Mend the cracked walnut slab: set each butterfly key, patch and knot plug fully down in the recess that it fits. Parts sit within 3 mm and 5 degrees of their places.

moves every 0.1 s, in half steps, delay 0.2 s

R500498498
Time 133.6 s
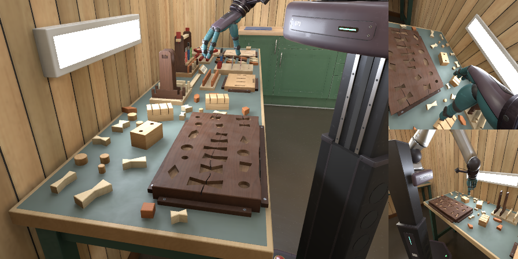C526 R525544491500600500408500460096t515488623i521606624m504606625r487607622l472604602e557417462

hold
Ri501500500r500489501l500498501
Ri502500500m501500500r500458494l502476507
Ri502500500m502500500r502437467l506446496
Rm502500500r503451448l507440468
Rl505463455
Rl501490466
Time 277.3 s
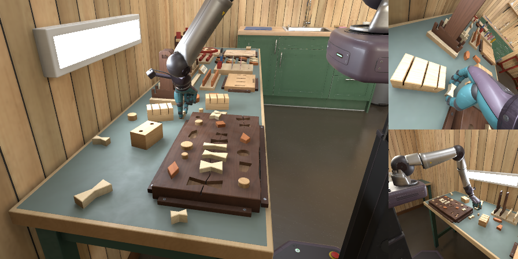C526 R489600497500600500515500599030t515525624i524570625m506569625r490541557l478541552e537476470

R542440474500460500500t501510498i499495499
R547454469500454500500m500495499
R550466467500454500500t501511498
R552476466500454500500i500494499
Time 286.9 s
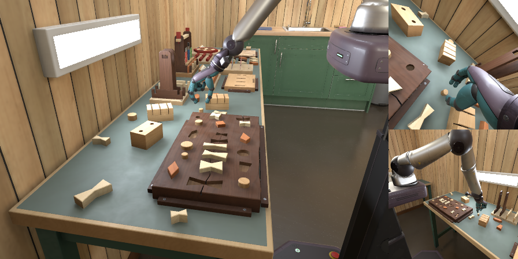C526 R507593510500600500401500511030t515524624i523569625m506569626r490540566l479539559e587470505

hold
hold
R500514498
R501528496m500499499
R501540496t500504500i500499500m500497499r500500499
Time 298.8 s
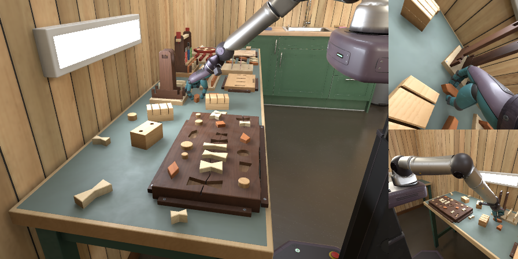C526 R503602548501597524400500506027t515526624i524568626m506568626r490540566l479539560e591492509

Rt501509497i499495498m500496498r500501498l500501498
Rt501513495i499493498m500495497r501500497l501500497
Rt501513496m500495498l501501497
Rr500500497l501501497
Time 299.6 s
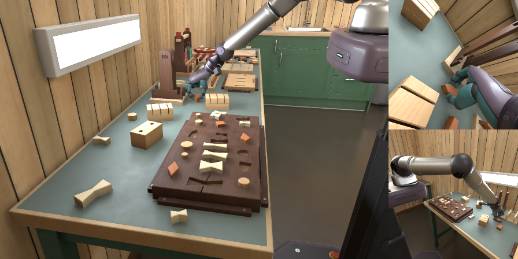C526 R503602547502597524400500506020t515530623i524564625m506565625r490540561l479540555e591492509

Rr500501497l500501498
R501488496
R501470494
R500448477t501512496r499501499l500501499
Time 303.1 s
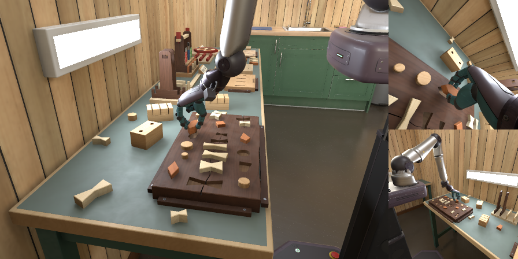C526 R499588443507597523405500532019t515530623i524564625m506565625r490543556l478542551e534451415

hold
hold
hold
R504498501
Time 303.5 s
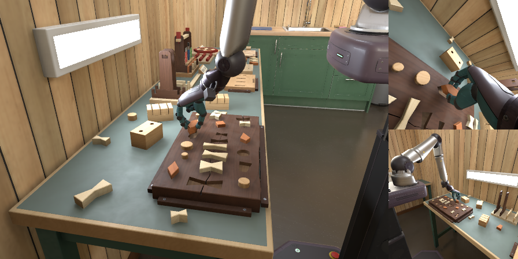C526 R499588443507597523405500532019t515530623i524564625m506565625r490543556l478542551e534451416

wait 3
R503506503
R503514503
R503520503
R502518500
R502514500
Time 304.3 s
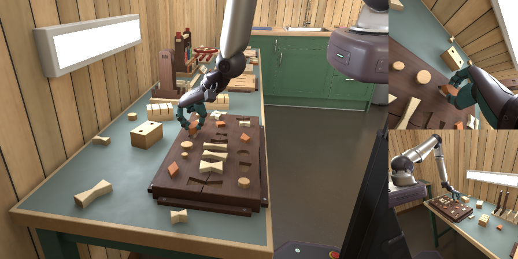C526 R499590443507597523405500532019t515530623i524564625m506565625r490543556l478542551e533452416

R502512500
R501508502
R501506502
R502504500
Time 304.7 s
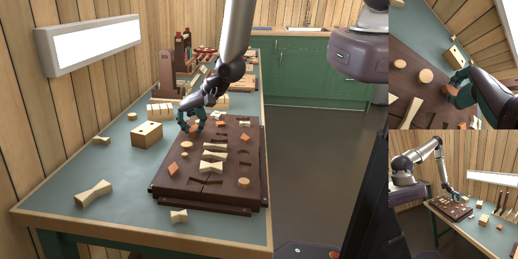C526 R499592443507597523405500532019t515530623i524564625m506565625r490543556l478542551e532454416

R504502501
hold
Rt500513496
hold
hold
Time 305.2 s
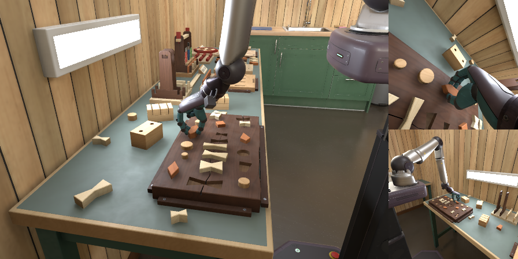C526 R499593443507597523405500532019t515530623i524564625m506565625r490543556l478542551e531455417

R502500500
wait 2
R502500500t501510498i499495499m500496499
Rt500503500i500498500m500498500
Rt500499500i500501500m500501500
Rt500497500i500503500m500503500
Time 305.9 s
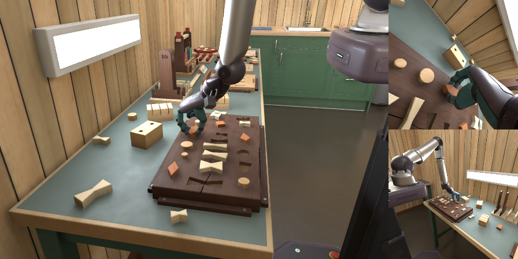C526 R499593443507597523405500532020t515530623i524564625m506565625r490543556l478542551e531456417

Rt500496500i500504500m500504500
Rt500497500
Ri500502500
hold
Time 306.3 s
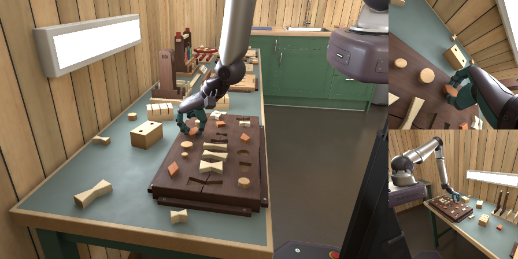C526 R499594443507597523405500532026t514527624i524567625m506568625r490543556l478542551e531456417

hold
R503500503
Rt500498500i500502500m500502500r500499501l500499501
R503498503t500497500i500503500r500499502l500500503
R500496502i500503500m500502500r500498506l500499504
R491482502498500500500i500503500r500499504l501497504
R475470502t501494501i500506500m500506500r500497504l501498504
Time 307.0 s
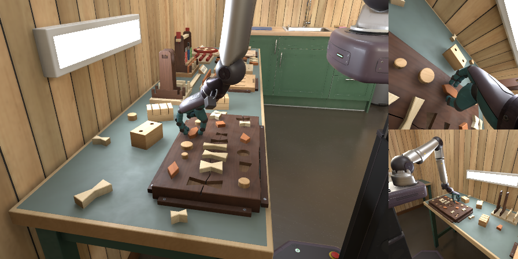C526 R499594443507597523405500532032t514524624i524570625m506571625r490542557l478541552e531456417

R443464506493500502500t501484501i500515500m500515500r500498504l501499504
R409466508491500504500i500513500l500500502
R382474511488500505500l500500502
R367478511486498505500r500501501
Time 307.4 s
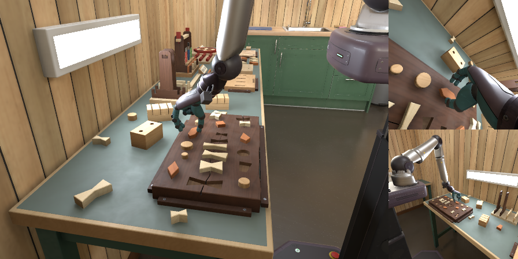C526 R496590443507597522405500532047t515516625i524579625m506578626r490539563l479539558e533453416

R361484512486498505500r500501501
R361486512486498505500r500501501
R359490511486500505500
R359492509488500505500
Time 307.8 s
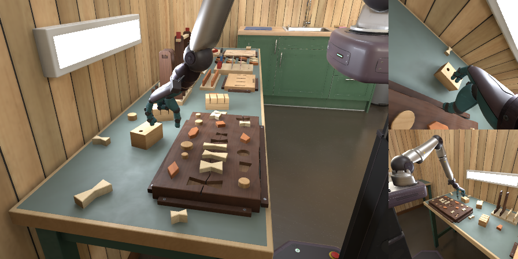C526 R475587445505599515405500531065t515507625i524587625m506586625r490540565l478539560e532454418

R359496511488500505500
R359500511488498505500
R363506510488498505500
R374512509488498505500
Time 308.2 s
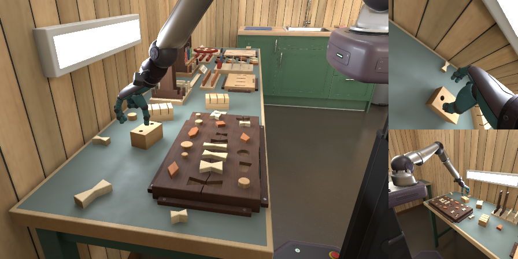C526 R451586446503600508405501531065t515507625i524587625m506586625r490540566l478539560e527465414

R405524507490500506500
R437532504
R470532503
R489524501
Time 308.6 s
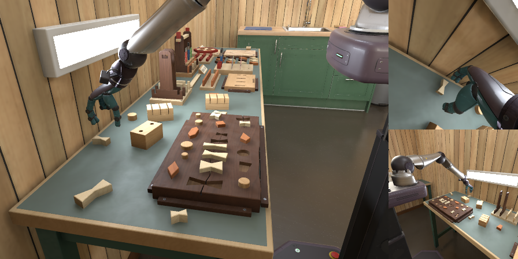C526 R430588447501600501405501530065t515507625i524587625m506587625r490540566l478539560e523483415

hold
hold
hold
R501498502
